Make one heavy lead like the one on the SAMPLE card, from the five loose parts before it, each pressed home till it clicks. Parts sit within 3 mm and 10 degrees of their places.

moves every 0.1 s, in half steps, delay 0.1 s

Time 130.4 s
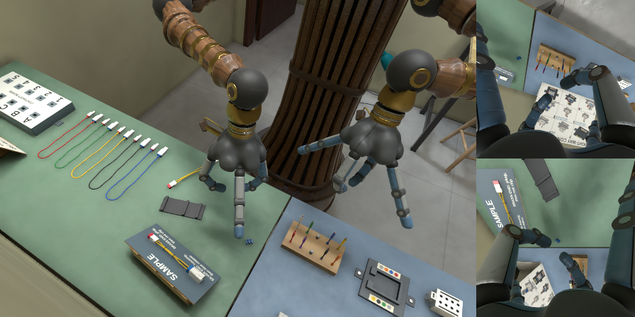C551 R508662346494598479599508508030t500475663i643500660m500525662r354500658e463594456 L574646341482594470577532556031t500525663i646500658m500475662r356500660e690586365

R558534436498494496500e570518440
R549552447497496499500 L499498503500500500500
R530566468497496499500
R511570489
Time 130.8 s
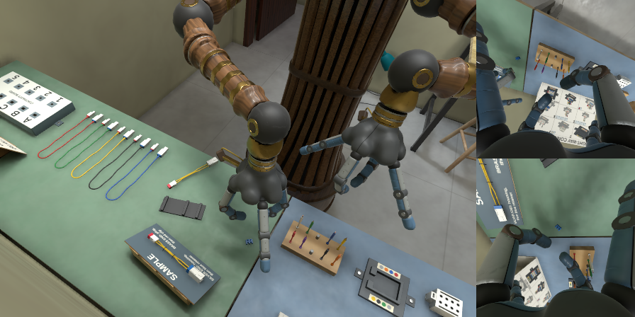C551 R520672333497598480599506513030t500475663i643500660m500525662r354500658e478598443 L574645341482594471577532555031t500525663i646500658m500475662r356500660e691585366

R498562501
R497544503
R500522504e506506498
R500506504e505498496
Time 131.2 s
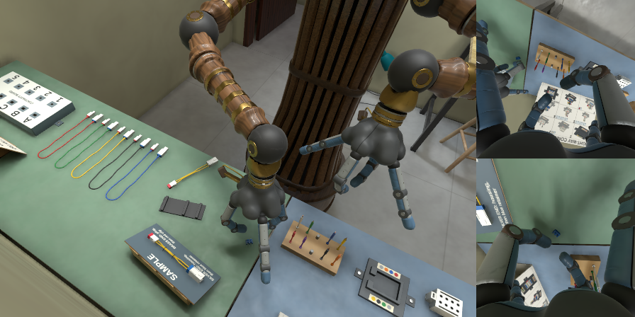C551 R521684332497598479599505513030t500475663i643500660m500525662r354500658e481606442 L574645341482594471577532555031t500525663i646500658m500475662r356500660e690585366

Re504502498
hold
hold
hold
hold
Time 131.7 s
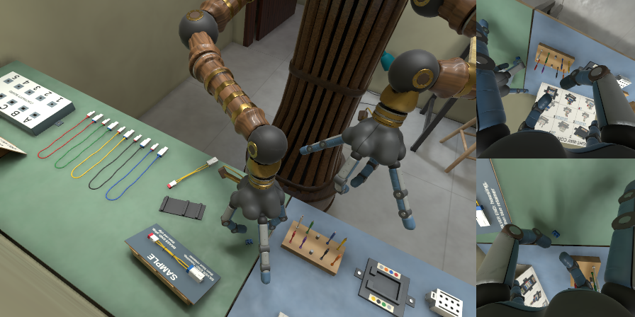C551 R521684332497598479599506513030t500475663i643500660m500525662r354500658e481605442 L574645341482594471577532555031t500525663i646500658m500475662r356500660e691585366

hold
hold
R497496503 L496498506
R495496504
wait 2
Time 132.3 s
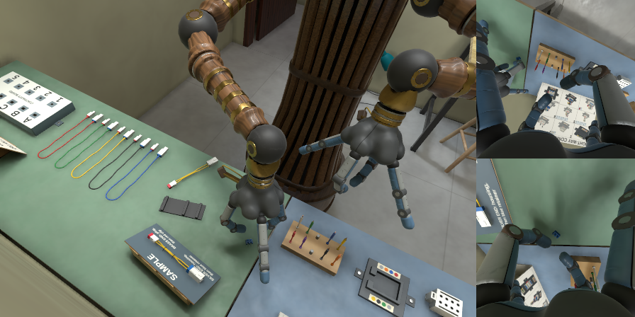C551 R520684332497598479599506513030t500475663i643500660m500525662r354500658e481605443 L574645342482594471577532555031t500525663i646500658m500475662r356500660e690586365

hold
Lt500504503m500496503
Lt500521513m500478514
Lt500548519m500453519
Lt500566514m500434514
Lt500559502m500442503
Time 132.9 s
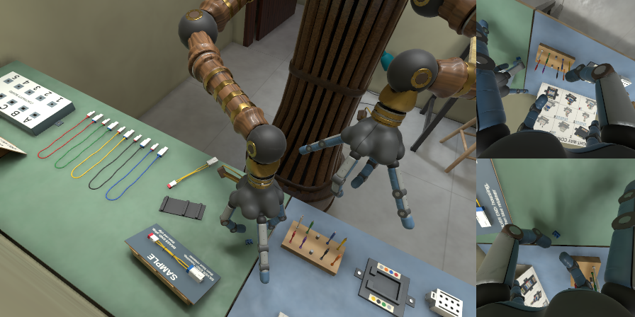C551 R520684332497598479599506513030t500475663i643500660m500525662r354500658e481605443 L574645342482594471577532555076t500549677i646500658m500453677r356500660e690586365

Lt500537496m500462497
Lm500481496
hold
hold
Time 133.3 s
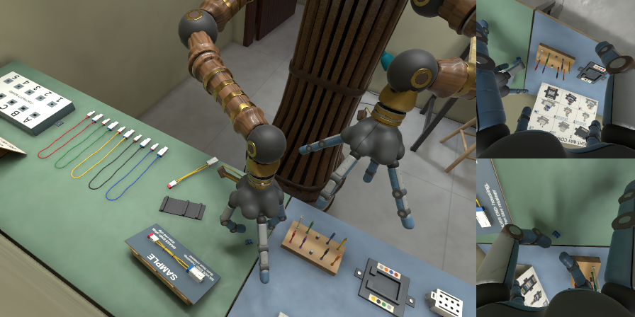C551 R520684332497598479599506513030t500475663i643500660m500525662r354500658e480605443 L574645342482594471577532555196t500609679i646500658m500394680r356500660e690586365

hold
R498504501504500500500
R499512498508500499500
R498520496514498498500
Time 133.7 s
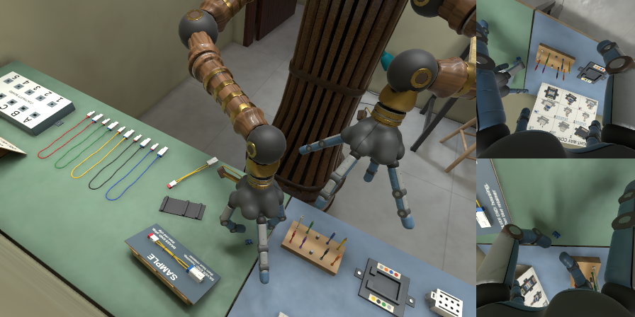C551 R520685332497598481599505513030t500475663i643500660m500525662r354500658e483605441 L574645342482594471577532555196t500610679i646500658m500391679r356500660e690586365

R498524494519498498500
R497526493519498498500
R498530494517498499500
R497534499513498499500
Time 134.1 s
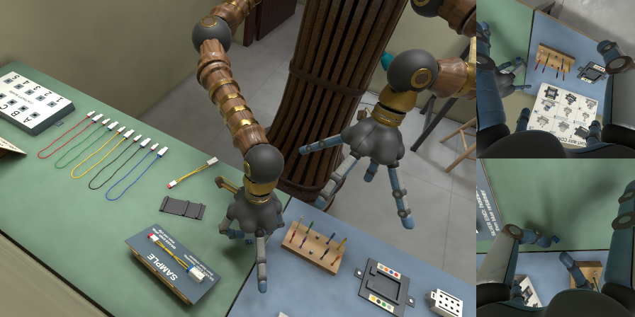C551 R520691330499600495599501515030t500475663i643500660m500525662r354500658e496606434 L574645342482594471577532555196t500610679i646500658m500391679r356500660e690585365

R498538501506498499500
R498532501503500501500
R499522503
R499510503
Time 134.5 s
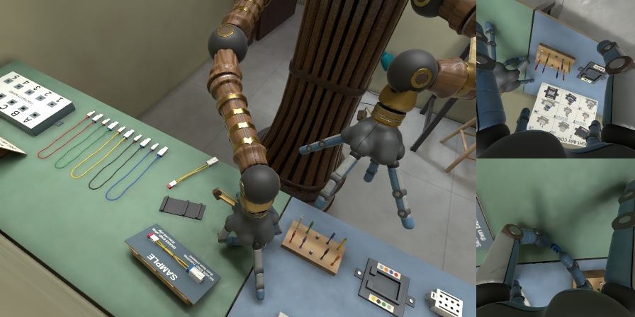C551 R519698330500600501599500516030t500475663i643500660m500525662r354500658e502609432 L574645342482594471577532555196t500610679i646500658m500391679r356500660e690585365

R500504504m500500501
Rt500499501
L498498501
Rt500501501i503500497m500499501
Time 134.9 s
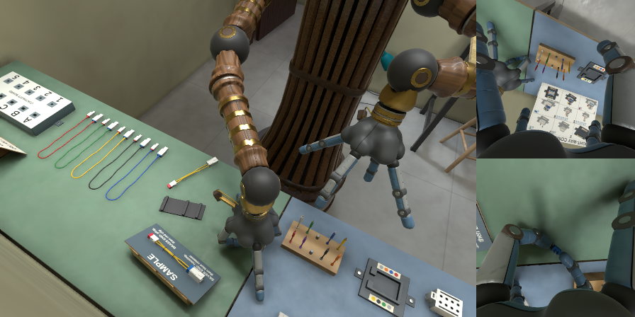C551 R519699330500600500599500516029t500476662i643500660m500524662r354500658e502609432 L574645342482594471577532555196t500610679i646500658m500391679r356500660e690586365

Rt500504501m500496501
hold
Rt500504501i503500497m500496501
Rt500504501m500496501
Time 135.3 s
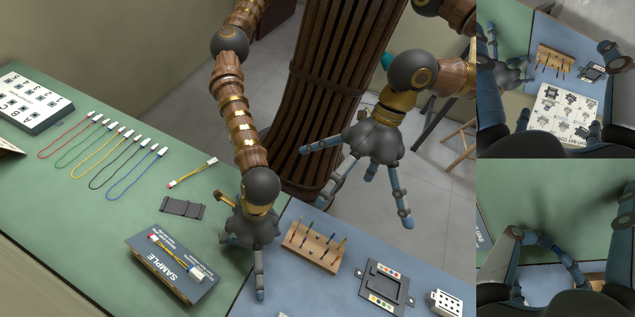C551 R519699330500600500599500516022t500479662i643500661m500521662r354500658e502609432 L574645342482594471577532555196t500610679i646500658m500391679r356500660e690585365

Rt500504501m500496501
Rt500499501m500501501
Rt500500499i503500497m500498498r501500501
Rt500502497i499500501m500495496r505500504
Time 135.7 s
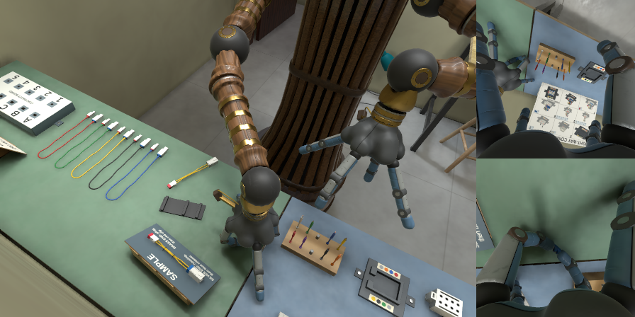C551 R519699330500600500599500516016t500483663i642500661m500518663r354500658e502609432 L574645342482594471577532555196t500610679i646500658m500391679r356500660e690585365

Ri494500505r509500508
Rt500502499i492500506m500496498
Ri491500507r508500506
hold
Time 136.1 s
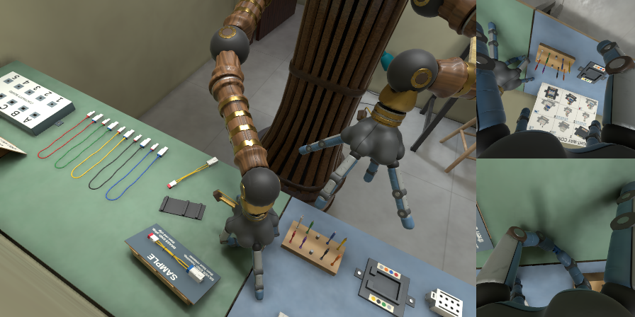C551 R519699330500600500599500516015t500483661i640500663m500517661r359500662e503610432 L574645342482594471577532555196t500610679i646500658m500391679r356500660e690585365

Ri492500506r508500506
Rt500503499i491500507r508500506
R500502504 Lt500497500m500502500r498500498
R500494504 Lt500491500m500508500
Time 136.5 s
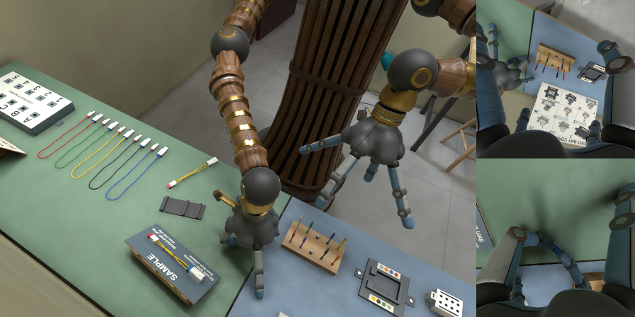C551 R519699330500600500599500516015t500483662i637500665m500517661r361500663e503609431 L574645342482594471577532555196t500610679i646500658m500391679r356500660e690585365

R500482504 Lt500488500m500511500
R499466503t500503498r508500506 Lt500489500m500511500r497500497
R499450503i498500501r508500505e494474496 Lt500492500m500510500
R500436504e493468494 Lt500495500m500510500
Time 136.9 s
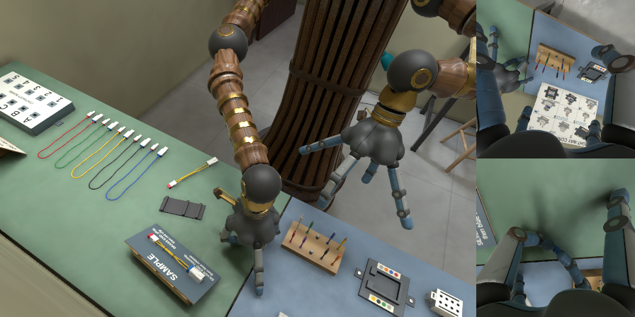C551 R519694330500600500599500516015t500483662i628500672m500517661r369500669e500606432 L574645341482594471577532555173t500596679i646500658m500404679r358500661e690586365

R502424504e494464496 Lt500495500m500510500
R499412507500496500500r505500503e488458498 Lt500494500m500510500
R495404513499490503500e480454500 Lt500493500m500510500
R489414531499476509500e467460510 Lt500492500m500511500
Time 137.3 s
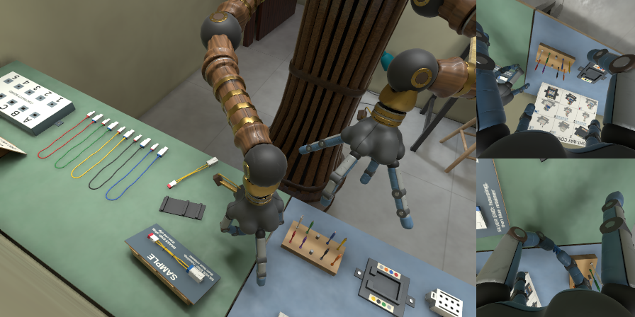C551 R519679330499600500599501517015t500483662i624500674m500517661r375500673e496599432 L574645342482594471577532555156t500590679i646500658m500415679r358500661e690585365

R484432548500462515500e453464522 Lt500492500m500511500
R478462560500454520500e447476529 Lt500492500m500511500
R477484564499452522500e445480534 Lt500493500m500511500
R477496564499450522500 Lt500493500m500512500
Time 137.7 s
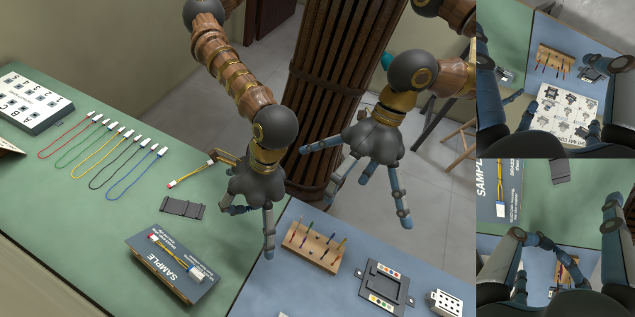C551 R515665340487599496588514545015t500483662i624500674m500517661r378500675e480590441 L574645342482594471577532555130t500579679i646500658m500429679r358500661e690586365

R475496565500450520500 Lt500492500m500512500
R475496565500450520500 Lt500492500m500512500
R475496565500450522500 Lt500489500m500513500
R475498565501450523500e456472540 Lt500488500m500513500
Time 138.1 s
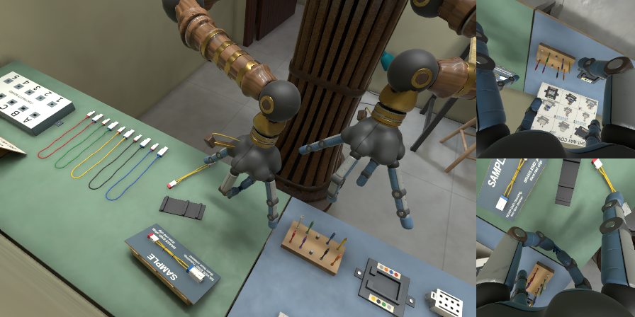C551 R509664354474595486561528574015t500483662i624500674m500517661r378500675e467586451 L574645342482594471577532555105t500569679i646500658m500444679r358500661e690586365

R475498565504450524500 Lt500488500m500512500
R475496565507452525500 Lt500487499m500506499
R475494565507454527500 Lt500487499m500504499
R475498565511456530500 Lt500488500
